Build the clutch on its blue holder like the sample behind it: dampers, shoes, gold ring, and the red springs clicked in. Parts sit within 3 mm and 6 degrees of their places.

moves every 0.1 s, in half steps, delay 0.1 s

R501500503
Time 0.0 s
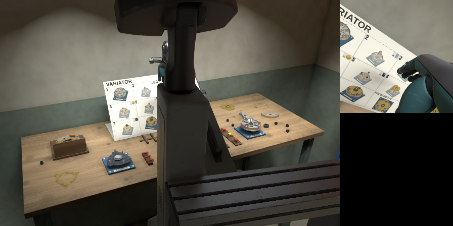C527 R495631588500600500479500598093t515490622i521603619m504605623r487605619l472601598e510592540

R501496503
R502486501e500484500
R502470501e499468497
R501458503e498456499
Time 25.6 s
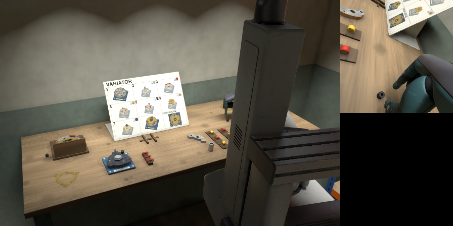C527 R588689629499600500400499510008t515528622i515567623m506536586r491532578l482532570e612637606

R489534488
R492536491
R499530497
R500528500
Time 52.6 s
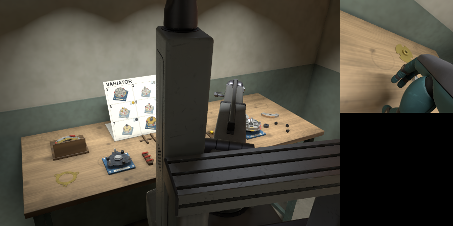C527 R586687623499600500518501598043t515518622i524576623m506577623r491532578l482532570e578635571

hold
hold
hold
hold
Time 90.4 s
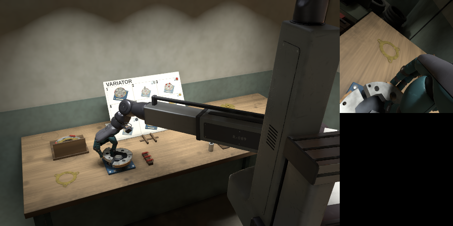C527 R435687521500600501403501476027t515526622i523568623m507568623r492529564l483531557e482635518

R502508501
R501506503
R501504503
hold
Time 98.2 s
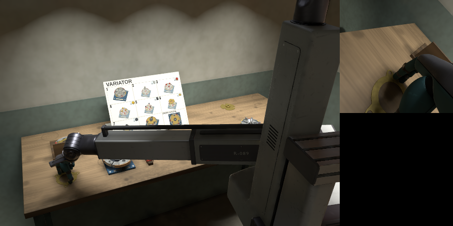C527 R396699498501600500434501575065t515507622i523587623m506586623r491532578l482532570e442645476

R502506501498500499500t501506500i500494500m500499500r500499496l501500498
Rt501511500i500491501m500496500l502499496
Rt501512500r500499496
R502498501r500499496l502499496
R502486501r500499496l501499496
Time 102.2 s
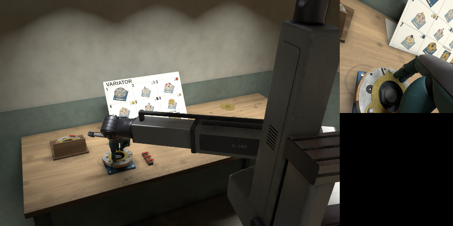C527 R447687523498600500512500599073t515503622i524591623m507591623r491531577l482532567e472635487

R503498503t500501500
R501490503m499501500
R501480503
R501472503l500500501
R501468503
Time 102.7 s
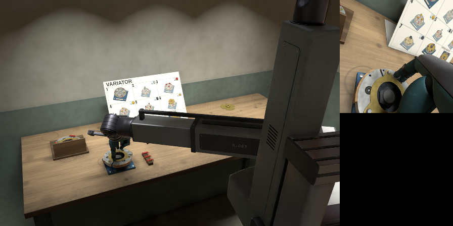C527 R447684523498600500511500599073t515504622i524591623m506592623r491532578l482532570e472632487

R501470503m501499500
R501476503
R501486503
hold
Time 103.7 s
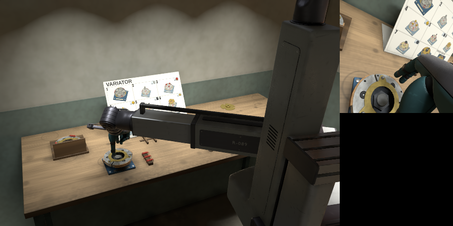C527 R447679523498600500512500599072t515500622i522595622m505579622r491532578l482532570e472628487

Rt500492499i495507497m501468473
Rm501484482
Rm501494492
Rm501496492
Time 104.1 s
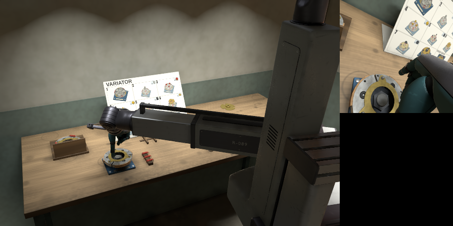C527 R447678523498600500512500599066t515491622i516604618m506540593r491532578l482532570e472628487

R506500502t500503500i500498500
R520506504500492500500t500506500i500495501m500498496
R538512506500482500500t500509500i500493502
R560520508500474500500t500510500i500491503
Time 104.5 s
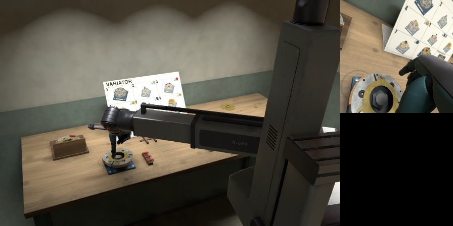C527 R450679524498600500507500600058t515495622i516600619m506536587r491532578l482532570e478629488

R575526509500468500500t500510498i500491502
R581528511501466498500t500511490i500489494
R581526511499464497500t500511487i500489488
R581528511499464497500t501509488i501490484
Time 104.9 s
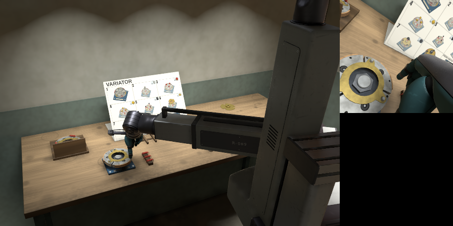C527 R466685525499600500482500598038t515509616i515587619m506536587r491532578l482532570e501634490

R574526511500468500500t501509492i501490489
R560520508500474500500t501509495i501490495
R542514505501482498500t501510496i501490498
R522506505501492498500t501510498i501490499
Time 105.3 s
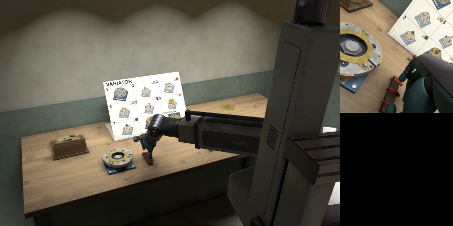C527 R480690527500600500460500592020t517520605i517574606m506536587r491532578l482532570e518637491

R508502502500498500500t501510499i501495500
R501500503t500502500i500495500
Ri501496500
Rt500499500
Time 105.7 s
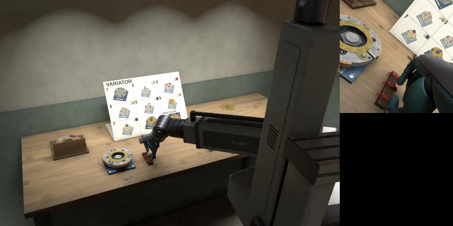C527 R482691527500600500458500591007t517529604i518566605m506536587r491532578l482532570e519637492

Rt500502500
Rt500504500
Rt500503499i500496498m500500499
R504512501t500501500i499500500m500501500
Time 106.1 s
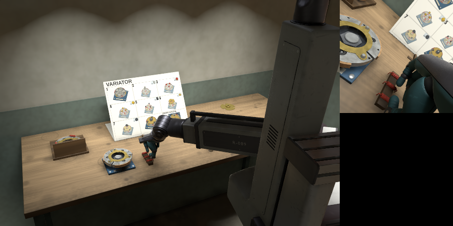C527 R482691527500600500458500591004t517531604i519564605m506536587r491532578l482532570e518637492

R506524500t500502499i500497499m500500499
R506524500t500501500i500501500m500500501
R504520501i500501500
R502520501
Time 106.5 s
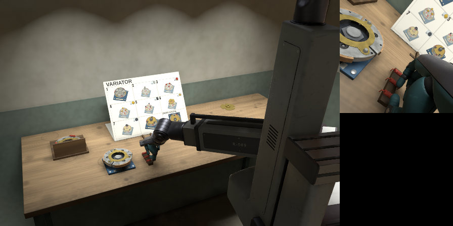C527 R483695526500600500458500591001t517533604i518562604m506536586r491532578l482532570e519641491

R501520503
R501518503
R501518503
R502512501
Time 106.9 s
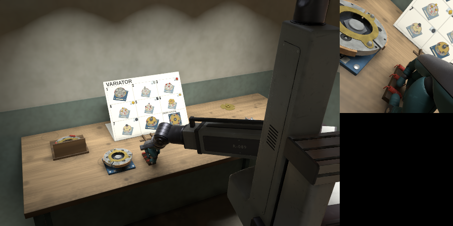C527 R483700526500600500458500591002t517533604i518563604m506536587r491532578l482532570e519645491

R502506501
Rt500499501
Ri499501502
hold
Ri499502503
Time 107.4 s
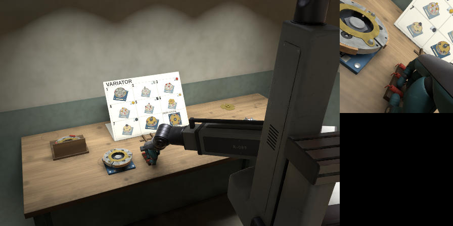C527 R483700527500600500458500591002t517533604i518563603m506536587r491532578l482532570e519645491

R502504501
R501498503
R501492503t500502500i500499501
Rt500505500i500495500
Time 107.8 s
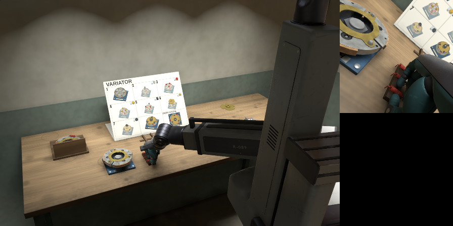C527 R482699527500600500458500591002t517532604i518563605m506536587r491532578l482532570e519644491

Ri501494498
Rt500504500i501495498
Ri501495498
Ri501495499
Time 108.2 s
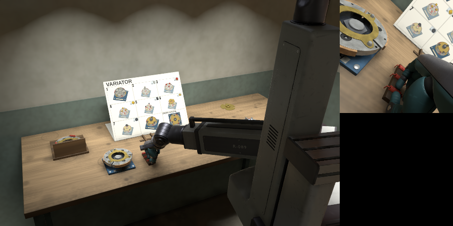C527 R483699526500600500458500591000t517537604i519557603m506536587r491532578l482532570e519644491

Rt500498500i500498500
Rt500500498i500499499m500500498r500499498l500500499
R501498503t500502497i500499498m500498496r500499496l501499497
R501488503t501504498i501497498m500498496l501499496
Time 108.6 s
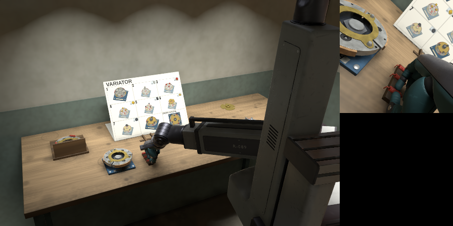C527 R483699527500600500458500591000t517537603i519555603m506536585r491531577l482532569e519644491

R501478503m500498496r500499496l501499496
R499470502m500498496r500499496l501500496
R494462500499502502500m500498496r500499496
R480448491500510500500t500503498m500499496r500499496l501500497
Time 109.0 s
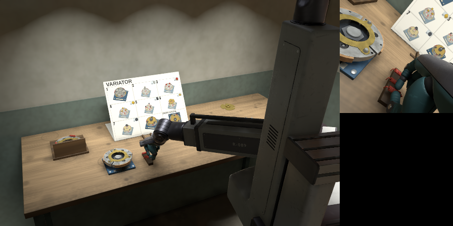C527 R482692526500600500459500591000t518537604i520555603m506533580r492530572l483531563e519639491

R459440483500518500500r500499496
R437454474500526500500
R420472467498532499500m500500498r500500497
R417488463498536499500
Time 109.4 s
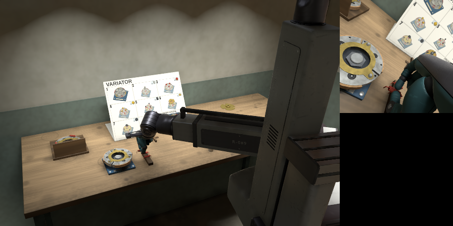C527 R469682520500600500477500597000t518537604i520555603m506533577r492529569l483531561e502631485

R419500464500536500500
R419512464500534500500
R428520469500530500500
R450526480500522500500
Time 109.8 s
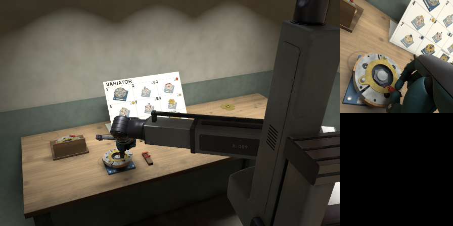C527 R451684512500600500504500600000t518537604i520555603m506533576r492529569l483531561e478633478

R472526489499512502500
R489516496497506501500
hold
hold
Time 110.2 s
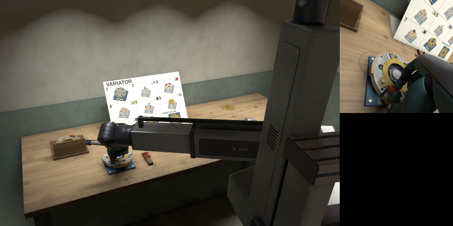C527 R447688510500600500510500599000t518537604i520555603m506533576r492529569l483531561e472636477

R503500503491502501500
R503500503484504503500
R503500503484504503500
R503500503489504503500
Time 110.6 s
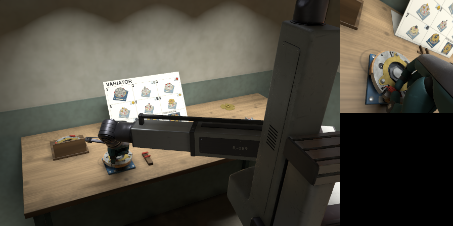C527 R447688510498600491512509599000t518537604i520555603m506533576r492529569l483531561e473634480

R501502503
R501504503
R501506503
R501508503
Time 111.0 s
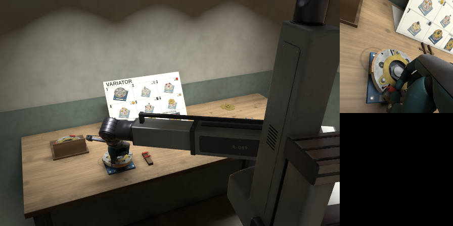C527 R447689510497599489513511598000t518537604i520555603m506533576r492529569l483531561e473634481

R502508501
R502508501
R501506503
hold
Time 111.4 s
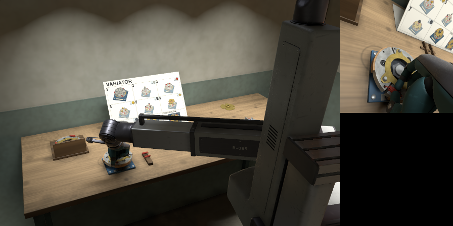C527 R447691510497599489513511598000t518537604i520555603m506533576r492529569l483531561e473636481

hold
R501508503t500508495i501493496l500500502
R501516503t501514490i502487491l500500501
R501524503t502520485i503483487m500500498r500500497l501500499
R501528504m500500497r500500496l501500498
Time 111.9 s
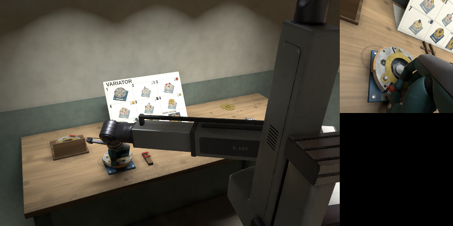C527 R447692510497599489513511599000t518537604i520555602m506533576r492529569l483531561e473637481

R501528504t502520486m501500496r500500496l501500497
Rm501500496r500500496
hold
hold
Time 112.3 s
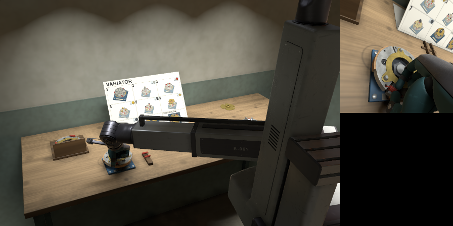C527 R447692510497599489513511599000t518537604i520555601m507533571r492529565l483531557e472637481

R501510504t502516490i503486492m500500499r500500498l501500499
R501496504t501513492i502488494
R503490503t501511493i502490495
R504488501t501510494i502492495
R504490501t501508494
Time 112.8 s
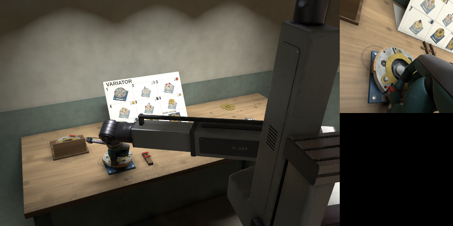C527 R447691510497599489513512598000t517537605i519555603m507533570r493529564l483531556e473636481

Rt501507495i501493495r499500499
hold
Rt501506496i501494496
Rt501508494i502492494m500500501l500500502
R501502503t502516489i503486489m499500503r500501501l500500503
R501508503t502515490m500500502l500500502
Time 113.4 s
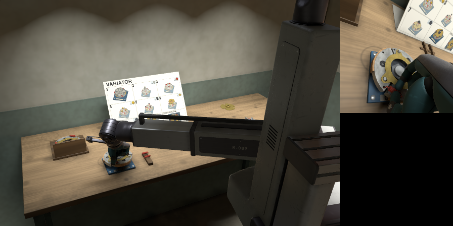C527 R447690510497599489513511598000t517537605i519555603m507533571r492529564l483531557e473635481

Rt501506497i501495497m500500499r500500499l501500500
Rt499500500i500501500l501500498
Rt499499500
Rt500498500i500502501
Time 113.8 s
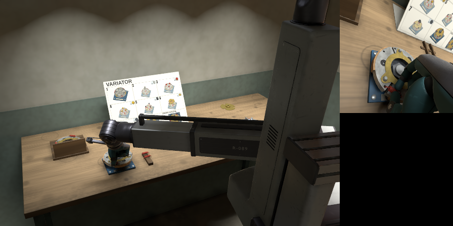C527 R447691510497599489513511598000t517537605i520555603m507533571r492529564l483530556e473636481

Rt500498500i499502501
Rt500496500i499504501
Rt500494499i498508501m500501507r500499505l500499505
Rm499501510r499501509l500501509
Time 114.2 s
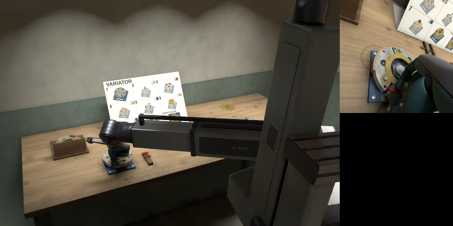C527 R447691510497599489513511598000t517532605i519560604m507533572r492529565l483530557e473636481

Rt500498500m499501506l500501507
R501498503t500502500m499500507r499501505l500502508
R501488503m500501506r500501503
R505478504r500501503l500501506
